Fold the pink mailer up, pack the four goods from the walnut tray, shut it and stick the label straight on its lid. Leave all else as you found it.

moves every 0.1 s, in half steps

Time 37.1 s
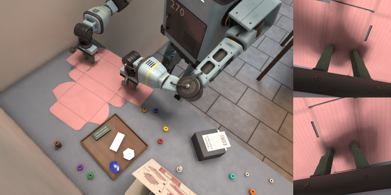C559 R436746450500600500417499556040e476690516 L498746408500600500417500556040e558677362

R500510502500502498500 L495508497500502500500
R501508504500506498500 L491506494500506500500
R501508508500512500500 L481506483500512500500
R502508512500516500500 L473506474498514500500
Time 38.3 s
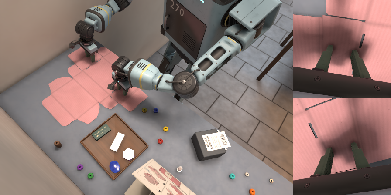C559 R437746454499600499432500574040e478692520 L487746399501600500433500574040e553673363

hold
hold
R505492507500500498500 L506490501500498502500e504490487
R509478517497498496500 L518474509
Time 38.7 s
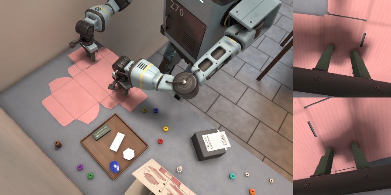C559 R438745455500600500433500574040e478692520 L488745399500600500433500574040e553673362

R518466531495496497500 L539464528503496504500
R529468552497494494500 L565470543505494505500
R535484563497494494500 L575486548505494505500
R535498563495494495500 L575498548505494503500
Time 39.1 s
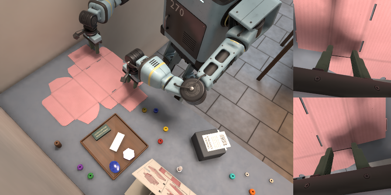C559 R443739465503600497430504571040e480691532 L500739407496600503430495572040e560673356

R532512553495494495500 L567512543504494501500
R524520543497496496500 L551520534504494501500e523518494
R515524528497498496500 L534526522502496502500
R508524513 L518526511502498502500
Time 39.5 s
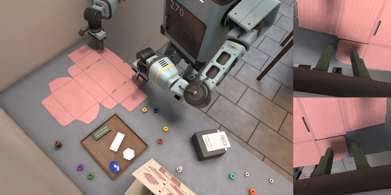C559 R448743474506600494428509569040e484690543 L512744415494600505428492568040e566678355

R503520504500498498500 L507522505
R500516500 L500516500
R500514500 L500512500
R500512500 L502512502
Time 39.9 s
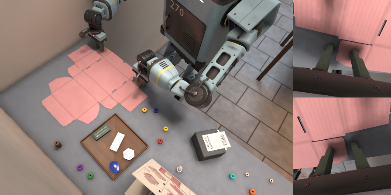C559 R448746475506600494427509568040e485690543 L512746415494600506427491568040e567679355

R500510500
hold
hold
R507508495 L497508507
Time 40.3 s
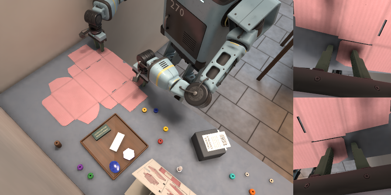C559 R448746475506600494427508568040e485690543 L512746415494600505427492568040e567679356

R512506490 L490504512
R517502483 L487502517
R519500480 L485498517
R512492488 L488492512
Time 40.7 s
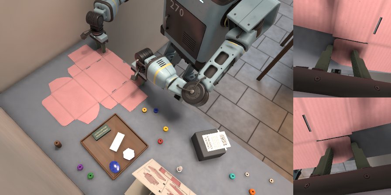C559 R450746472506600495427507568041e485691542 L510746417495600505427493568041e564680358

R509484492 L493482507
R510474490498500498500 L492470510
R514466487 L488462512
R521460480 L479456520
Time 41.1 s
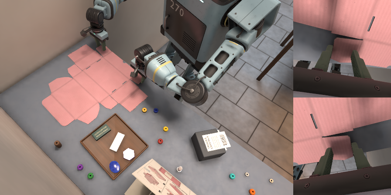C559 R451739471505600495428507569041e484690542 L509740418495600505427493568041e563678358

R528460473 L472454527
R538464465492498491500 L464460535508502509500e472486513
R544474460487498486500 L457472542513502514500e480492514
R549490453485498482500 L451486547515500518500
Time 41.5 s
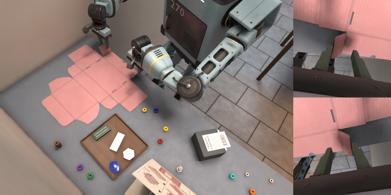C559 R457730466508599492428511569041e483690540 L504731423492599508428489568041e557674360

R552504450482498479500 L448502550518500519500
R552522450477500476500 L450524548522500520500
R549540455475500474500 L455542543524500522500
R536560465475500474500 L467560532522500522500
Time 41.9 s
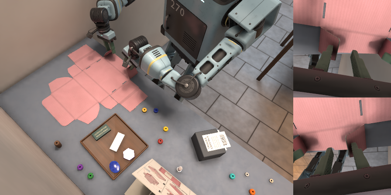C559 R469734456525594477432534565040e487695536 L493734434476594524431467564040e557679364

R523554471475500476500 L470550524521500525500
R513530481481500483500 L482530513516500522500
R511526492486500488500 L495528507513500514500
R506518497 L498518502507500507500
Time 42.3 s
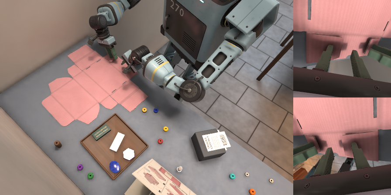C559 R471740452535587466437549560040e492699536 L489740437465588533436452560040e564686365

R500506500 L500506500
R495482505507500507500 L505482495493500493500e483480495
R486460515517500517500 L512460486483500483500
R466438526527500526500 L525436469475500474500
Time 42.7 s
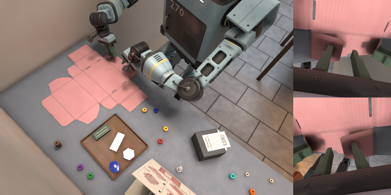C559 R470736454530591470434542562040e490697537 L490737435469591529434458562040e561683364

R447428534532500531500e437452497 L536426449470500467500
R422448520527500528500e430446486 L525446422474500470500
R404478499520500519500e441460464 L505474404480500479500
R398496475512500510500 L482494396487500486500
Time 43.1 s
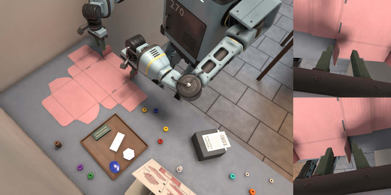C559 R451725457511599490428515568040e477688533 L494726417489599510428485568040e556671359

R401502457507498507500 L461500397492500491500
R402506450505500505500 L454506401495500495500
R402510450503500504500 L454510402497500496500e500478486
R404522452501500504500 L458522402e500484490
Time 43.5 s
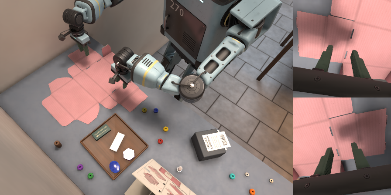C559 R429727446508599493428510568040e469683515 L485727395493600507428490568040e556667355

R409536455 L463534405498500498500e500494498
R424548461500500502500 L468546424e494506509
R439556466 L471554442e489512518
R457558473 L478558457e488516522
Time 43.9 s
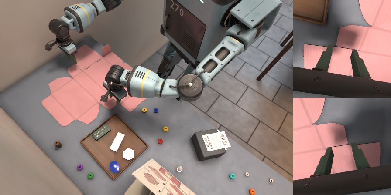C559 R414737438508600494428509569040e466676497 L478738379494600506428491568040e555667356

R477558484 L486556476e490518524
R492550491 L494548491e491518520
R499532496 L498528500
R500516498 L498512500
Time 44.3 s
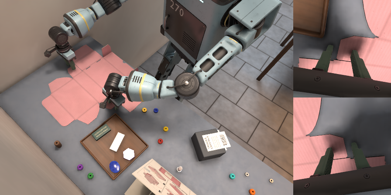C559 R412745437507600494428509568040e466674488 L477746377493600506428491569040e553670360

R500512500500500502500 L500510500
R502510502
R502506500 L500504502
hold
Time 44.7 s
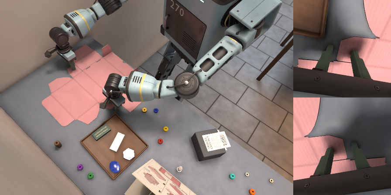C559 R412746437506600494427508568040e467674487 L477746377493600506428491569040e553670361

hold
R507504495 L493504505
R514502487 L488502510
R517502483 L480500516
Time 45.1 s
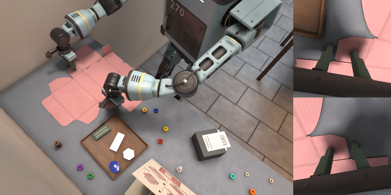C559 R413746436506600495428508568040e467675487 L476747378494600505428492569040e552670362

R517498481 L480498516
R512492486 L486492511
R506482491 L493482505
R510472488 L492470510502500502500
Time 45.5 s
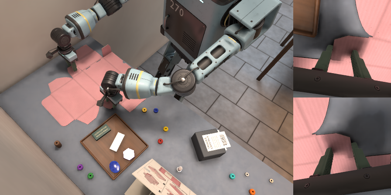C559 R415744434505600495428507569041e467676488 L474744379495600505427493568041e550670364

R514464485 L488462514
R521460480 L480456522
R528460473 L473456529
R536466465492498491500 L464460539507502507500
